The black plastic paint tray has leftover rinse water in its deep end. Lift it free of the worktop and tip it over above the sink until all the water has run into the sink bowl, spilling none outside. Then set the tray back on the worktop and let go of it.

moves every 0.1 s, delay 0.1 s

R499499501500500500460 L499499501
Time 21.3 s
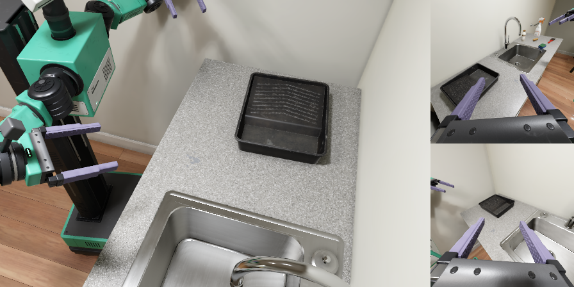C550 R451629362577537552547522415080e368657369 L484634489537541417409496458080e439667576

R501501503500500500460
R506503506500501501460
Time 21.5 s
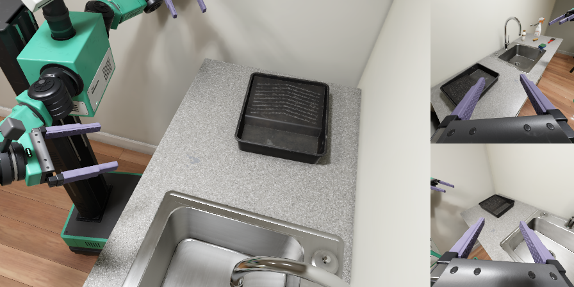C550 R451629362577537552547522415065e368657369 L484634489537541417409496458080e439667576

R514508512500503503480
R524514518500505505500
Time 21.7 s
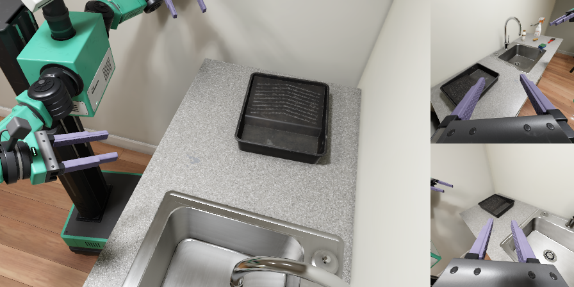C550 R454632364577539551545523414030e368657369 L484634489537541417409496458080e439667576

R533519525499506506500
R541523530499508507500
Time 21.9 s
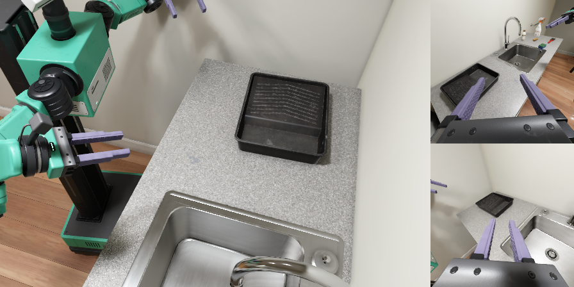C550 R461636369577543547540525412030e368657369 L484634489537541417409496458080e439667576

R545526533500509508500
R546527534500509509500
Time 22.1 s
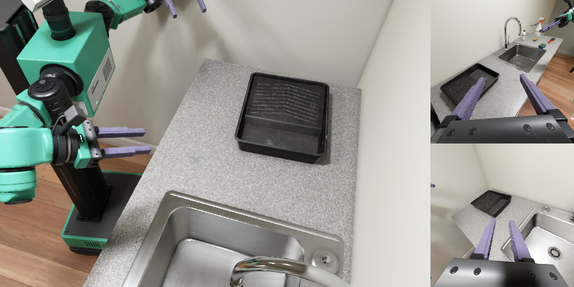C550 R471642376577548542533527409030e369655368 L484634489537541417409496458080e439667576

R547527535499509509500
R547527535499509508500
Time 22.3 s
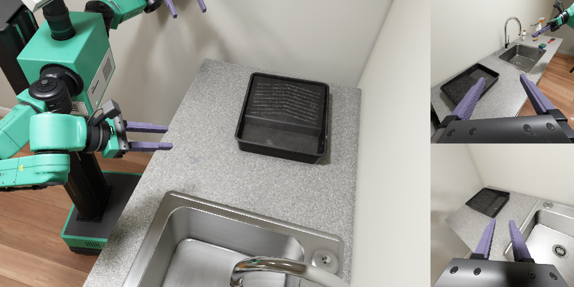C550 R482648384576554537525528407030e375654366 L484634489537541417409496458080e439667576

R547527534500509508500
R547527534500509508500
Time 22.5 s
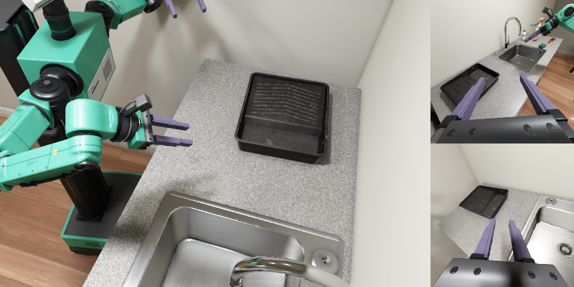C550 R492654391574559532517530406030e385654364 L484634490537541417409496458080e439667576

R547528534499509509500
R547527534499509509500e566510506 Le500499500
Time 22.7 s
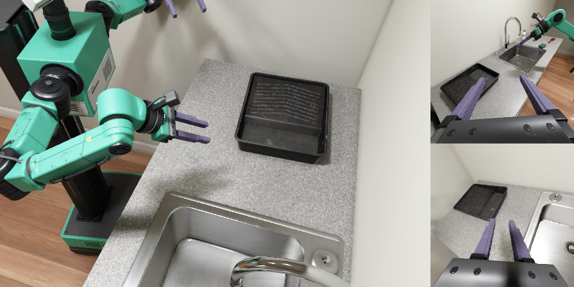C550 R503661398572564527509530405030e400657363 L484634489537541417410496458080e439667576

R547528534500509508500
R545529533499510508500
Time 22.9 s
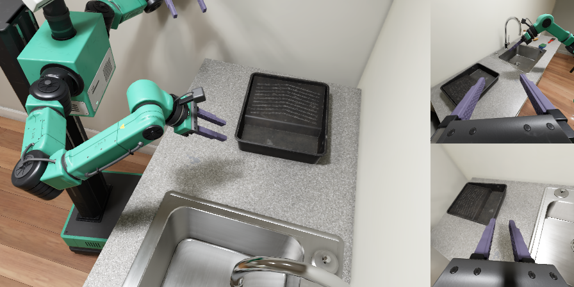C550 R511665404570568524503530405030e407658364 L484634489537541417410496458080e439667576

R544533531499510508500
R543535528499509508500
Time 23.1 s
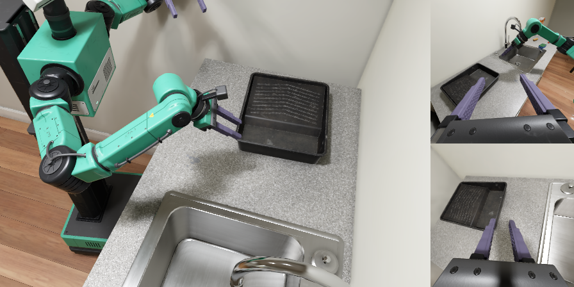C550 R521672411567572519494530405030e420659369 L484634490537541417410496458080e439667576

R538535522499508508500
R530533516499507506500
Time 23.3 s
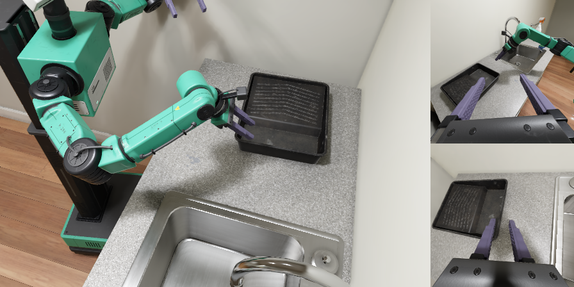C550 R530680417562577514487529405030e431660375 L484634490537541417410496458080e439667576

R520526510500506504500
R511517504500504502500
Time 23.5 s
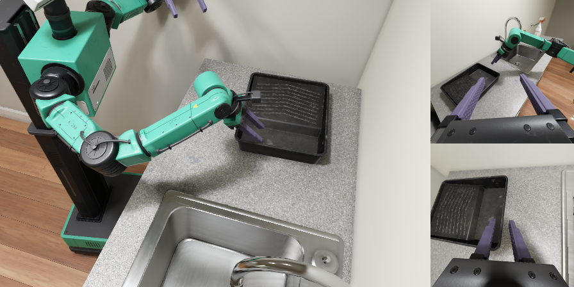C550 R536687420559580511481527406030e438661381 L485634490537541417410496458080e439667576

R504509500500502501500
R501503500
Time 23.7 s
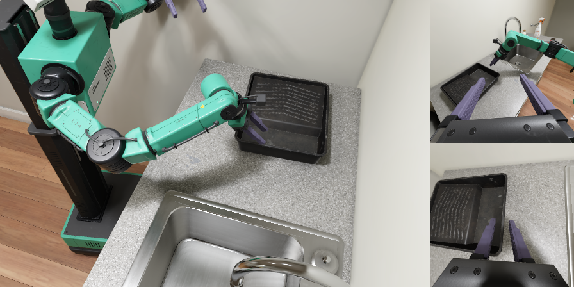C550 R538690421558581510478527406030e440661384 L484634490537541417409496458080e439667576

hold
hold
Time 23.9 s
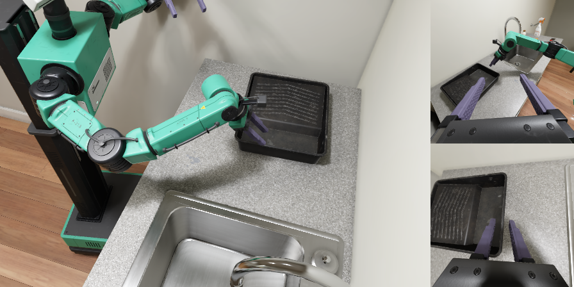C550 R539691421558581510478527406030e441662384 L484634490537541417409496458080e439667576

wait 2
R498499499
R497498499
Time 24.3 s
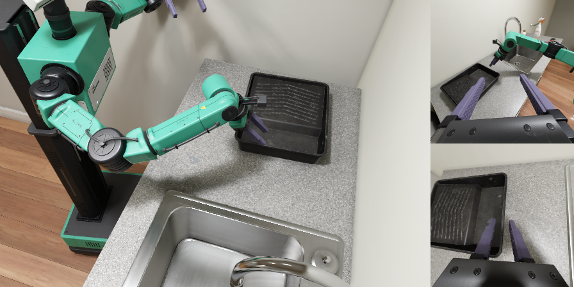C550 R539691421558581510478527406030e441662384 L484634490537541417409496458080e439667576

hold
hold
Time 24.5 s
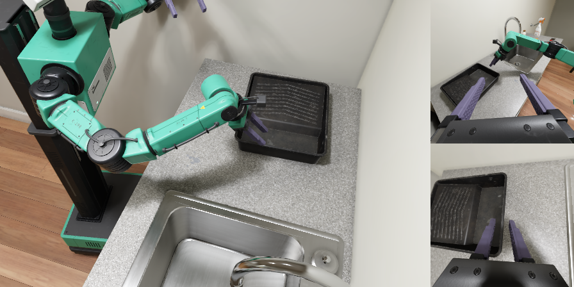C550 R538691421558581510478527406030e441662384 L484634490537541417409496458080e439667576

R500500500
R502503500
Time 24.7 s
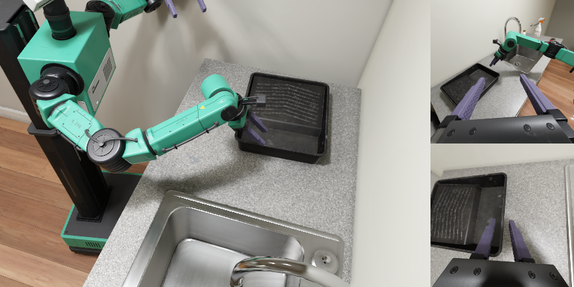C550 R538691421558581510478527406030e441662384 L484634490537541417409496458080e439667576

R505509501
R512518502
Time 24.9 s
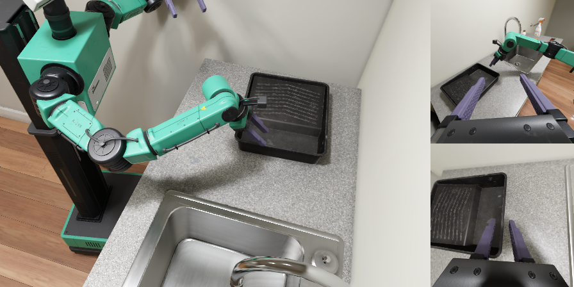C550 R540692421558581510478527406030e441662385 L484634490537541417409496458080e439667576

R518525502
R520528502 L499500500
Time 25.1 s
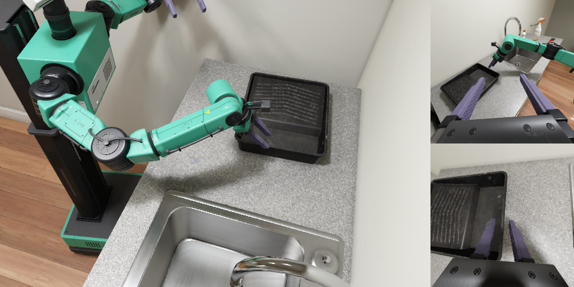C550 R542697421558581510478527406030e442663386 L484634490537541417409496458080e439667576

R520528503
R516523502
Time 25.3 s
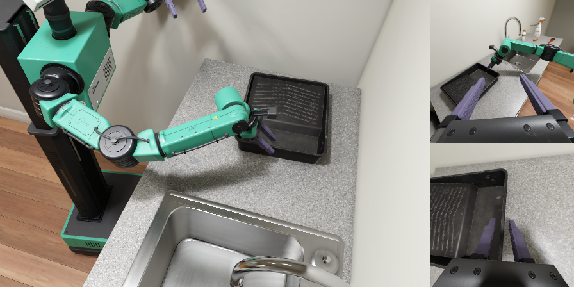C550 R548705422558581510478527406030e446666392 L484634490537541417409496458080e439667576

R511516501499501499500
R508512501
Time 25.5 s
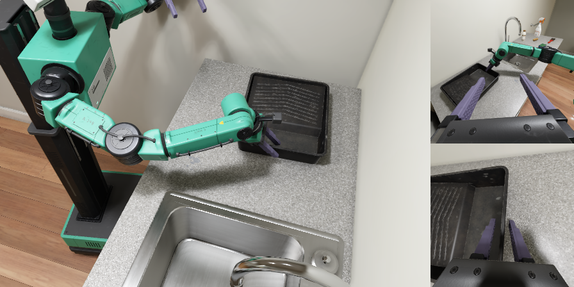C550 R551709422558581509477527406030e448667394 L484634490537541417409496458080e439667576

R506509501
hold
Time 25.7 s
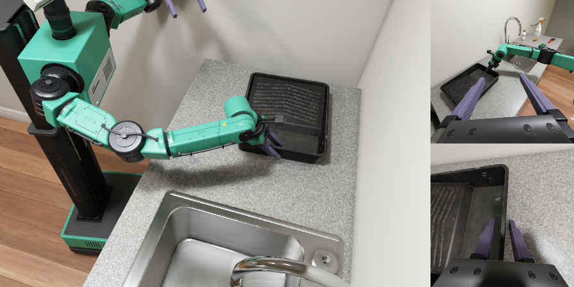C550 R553711422558581509477527406030e449668397 L484634490537541417409496458080e439667576

R500500500
hold
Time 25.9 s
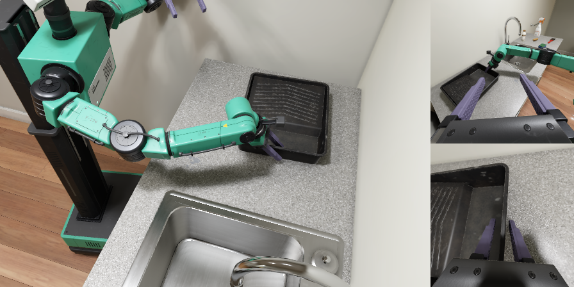C550 R553711423558581509477527406030e449668397 L484634490537541417409496458080e439667576

hold
R498499500500500500497
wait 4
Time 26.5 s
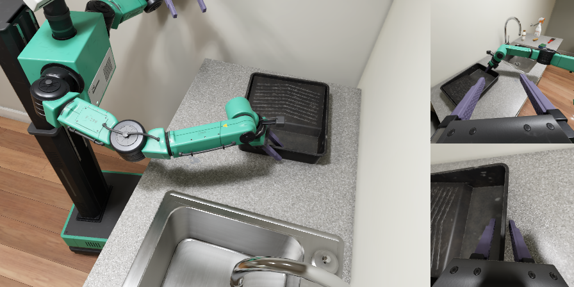C550 R553711423558581509477526406030e449668397 L484634490537541417409496458080e439667576

hold
R499499500500500500497
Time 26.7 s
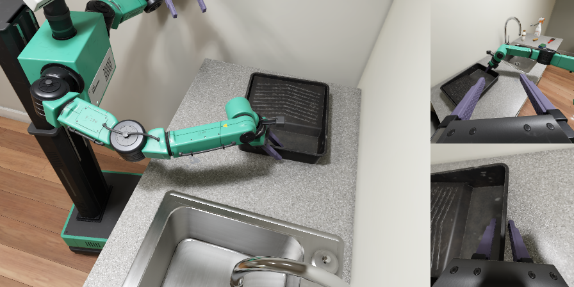C550 R553711423558581509477527406027e449668397 L484634490537541417409496458080e439667576

hold
R499499500500500500497
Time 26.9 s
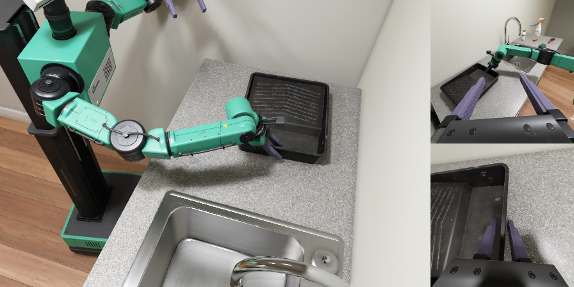C550 R553711423558581509477526406024e449668397 L484634490537541417409496458080e439667576

hold
R498499499500500500497
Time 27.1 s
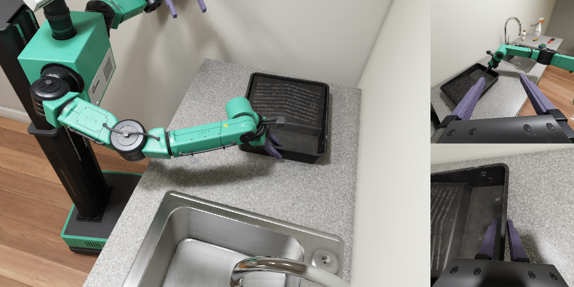C550 R553711423558581509477526406021e449668397 L484634490537541417409496458080e439667576

hold
R498499500500500500497
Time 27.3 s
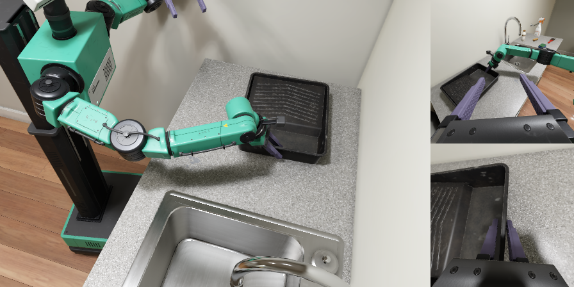C550 R553711422558581508477526406018e449668397 L484634490537541417409496458080e439667576

hold
R499499500500500500497
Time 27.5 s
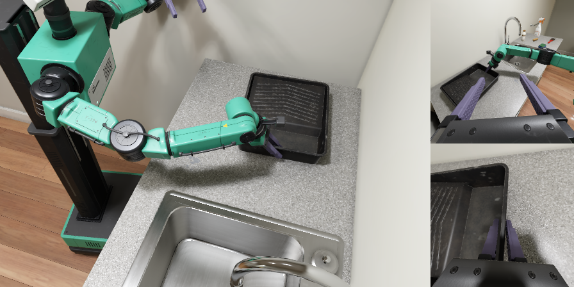C550 R553711423558581509477526406015e449668397 L484634490537541417409496458080e439667576

hold
R499499500501500499497
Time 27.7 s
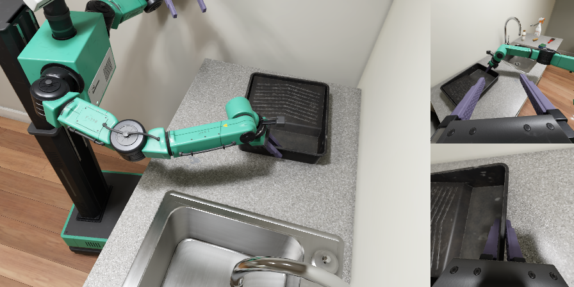C550 R553711423558581508477526406012e449668397 L484634490537541417409496458080e439667576

hold
R498499499500500500500
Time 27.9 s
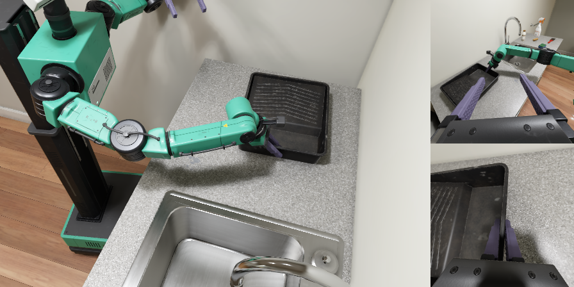C550 R553711423558581509477527406010e449668397 L484634490537541417409496458080e439667576

hold
hold
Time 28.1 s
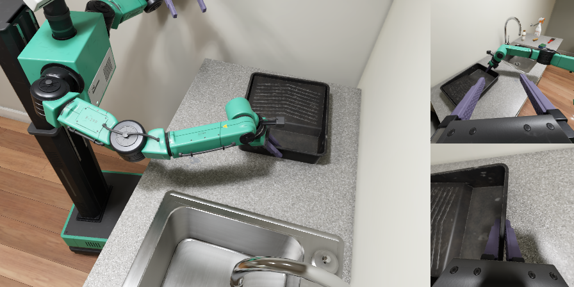C550 R553711423558581509477527406010e449668397 L484634490537541417409496458080e439667576

R499499500500500500495
R499499500500500500495
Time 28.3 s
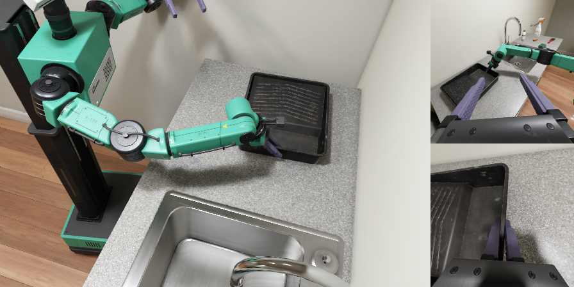C550 R553711423558581509477527406010e449668397 L484634490537541417409496458080e439667576

R499498500501500500495
R499498500502500499500
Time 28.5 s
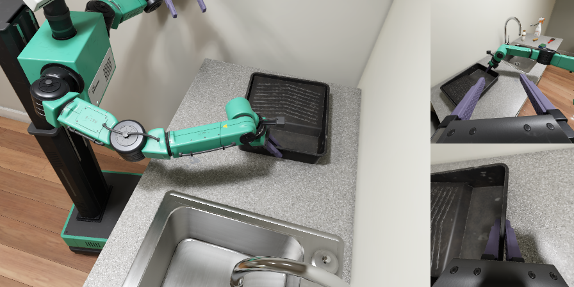C550 R553711423558581509477527406010e449668397 L484634490537541417409496458080e439667576

R499498501504500499500
R498498500505500499500
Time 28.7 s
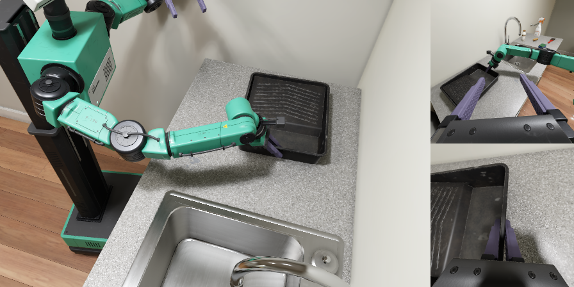C550 R553711423559580510478528407010e449668396 L484634490537541417409496458080e439667576

R498497499505500498500
R498497498506500498500
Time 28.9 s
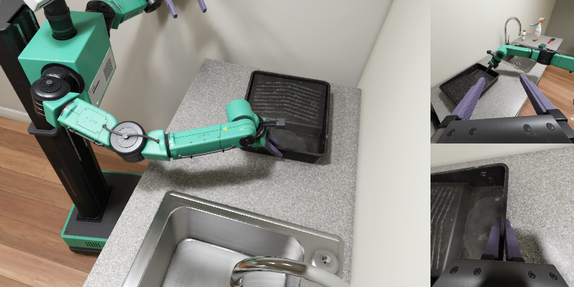C550 R553711422559580512478531408010e448669395 L484634490537541417409496458080e439667576

R497496497505500499500
R496494496504501499500
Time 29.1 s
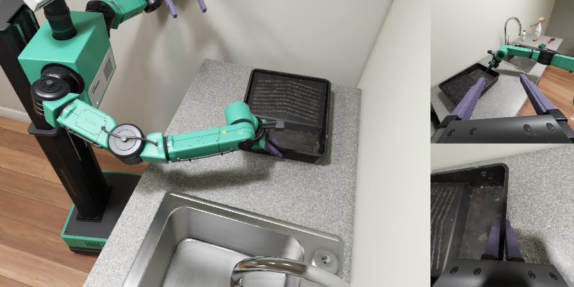C550 R553711422560579516478535409010e447670394 L484634490537541417409496458080e439667576

R495491496503501499500
R495489496503501499500
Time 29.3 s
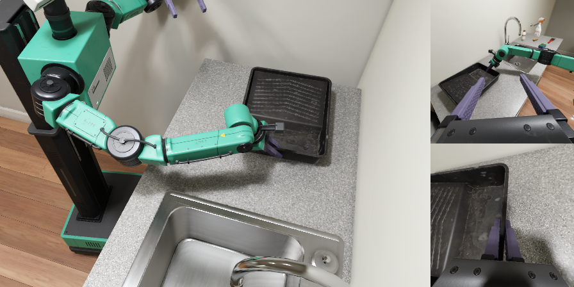C550 R553710421560578516478536410010e446670393 L484634490537541417409496458080e439667576

R494488495
R492488495502501499500
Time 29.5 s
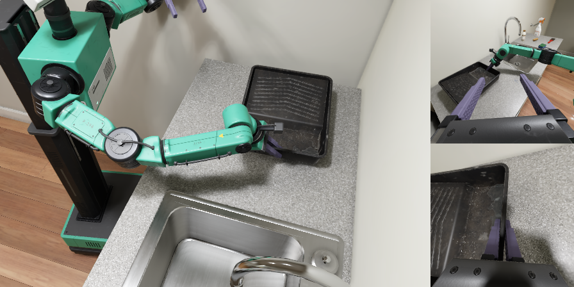C550 R552708420561578517477538410010e445669391 L484634490537541417409496458080e439667576

R490490492502502499500
R488492490502502499500
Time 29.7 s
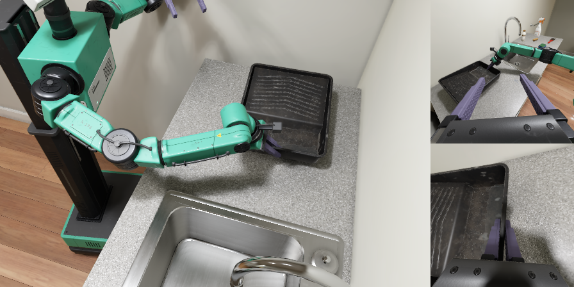C550 R550706419561577517477538411010e444669389 L484634490537541417409496458080e439667576

R485494487502503500500
R482496484502505500500
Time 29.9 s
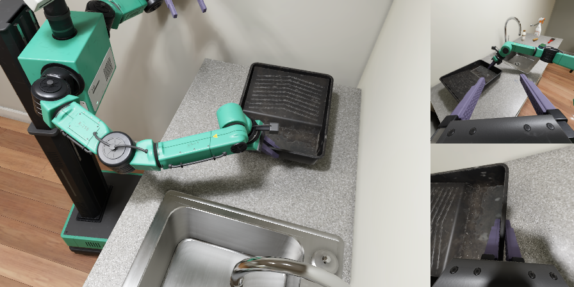C550 R549705417562577517476539411010e442669387 L484634490537541417409496458080e439667576

R479497480501506500500
R476497477501507500500
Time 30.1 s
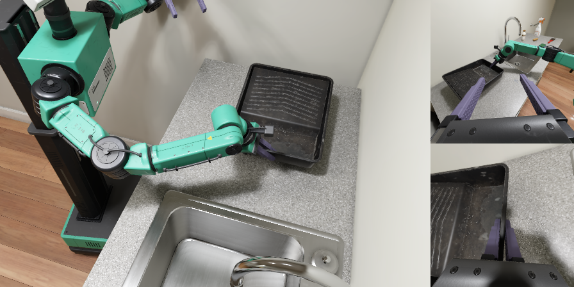C550 R544704412562577514471539413010e437669381 L484634490537541417409496458080e439667576

R473497474501508500500
R472497471501508500500
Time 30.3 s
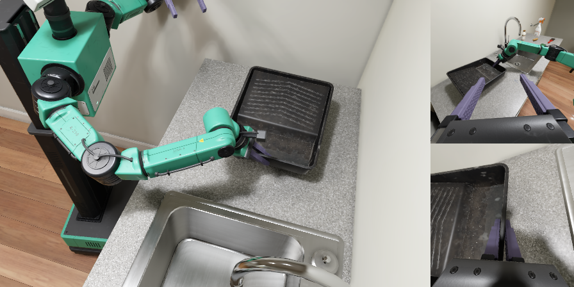C550 R539704407563577510466539415010e431669376 L484634490537541417409496458080e439667576

R471497470501509500500
R471497470501509500500
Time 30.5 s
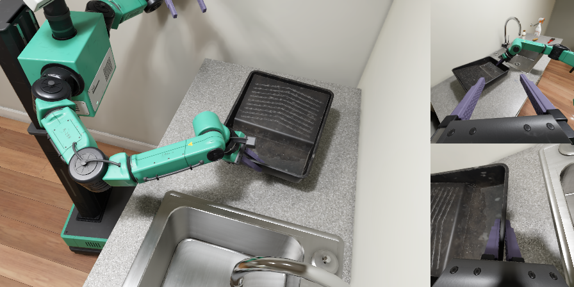C550 R533703400564577506461539417010e425668372 L484634490537541417409496458080e439667576

R472497470501509500500
R472498470501509500500
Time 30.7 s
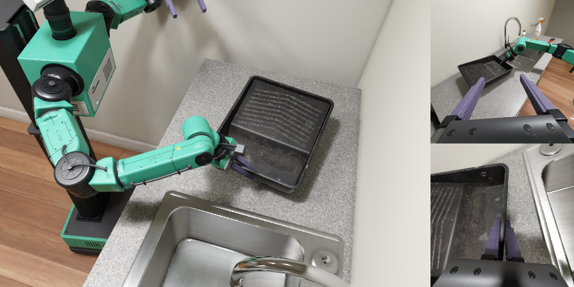C550 R528703395564577503456539419010e422667370 L484634490537541417409496458080e439667576

R472498469501509499500
R472498468501509499500
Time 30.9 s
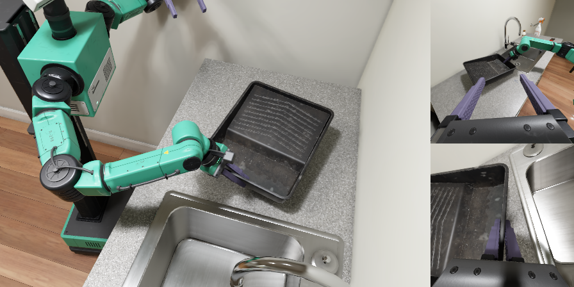C550 R522703388564577499451540422010e415666367 L484634490537541417409496458080e439667576

R473499468501509500500
R473500468501509500500
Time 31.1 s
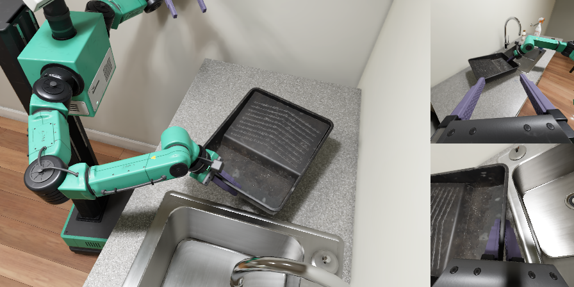C550 R515703379564577493444540427010e405663364 L484634489537541417409496458080e439667576

R474500468500508500500
R474500468500508500500
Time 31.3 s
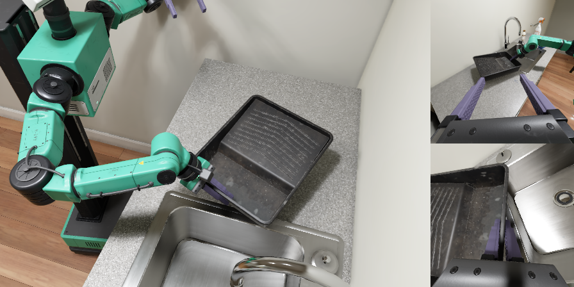C550 R509703372563577489440540431010e399661363 L484634489537541417409496458080e439667576

R474501468501509500500
R475501469501508499500
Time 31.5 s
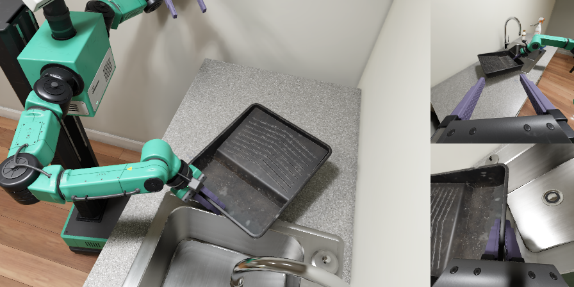C550 R504704365562577485435540435010e393658363 L484634489537541417409496458080e439667576

R477501472500507499500
R480501476500506500500
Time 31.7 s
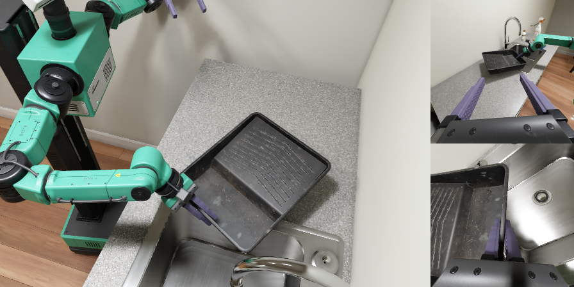C550 R499704358562577482432540439010e389656363 L484634489537541417409496458080e439667576

R485501481500505500500
R489500485500504499500e491499501
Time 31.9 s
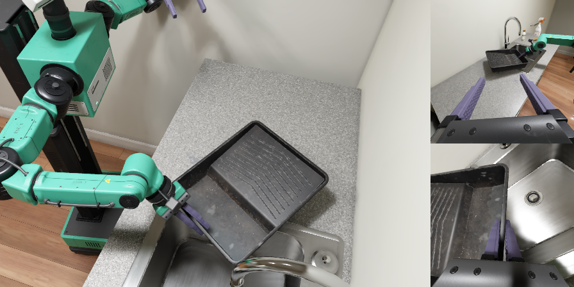C550 R495705354561577480430540441010e387655364 L484634489537541417409496458080e439667576

R492499490501503499500
R494498495
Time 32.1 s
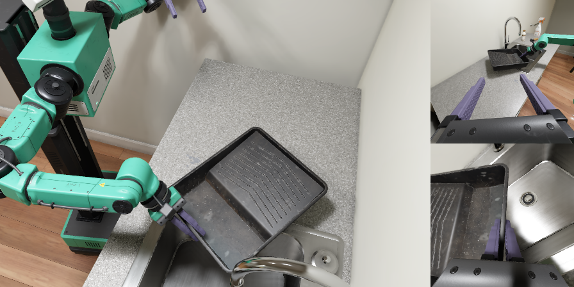C550 R493706350560577478428540443010e385654364 L484634489537541417409496458080e439667576

R496499498500501499500
hold
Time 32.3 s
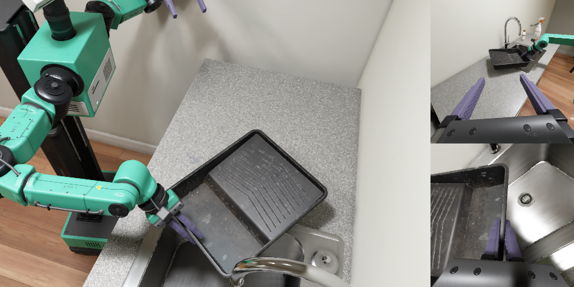C550 R492706349560577477427540444010e384654364 L484634489537541417409496458080e439667576

hold
hold
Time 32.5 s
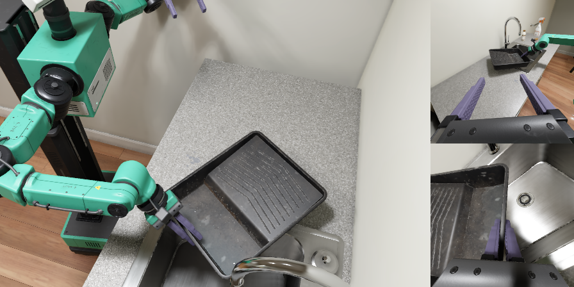C550 R492706348559577477427540444010e384654364 L484634489537541417409496458080e439667576

hold
hold
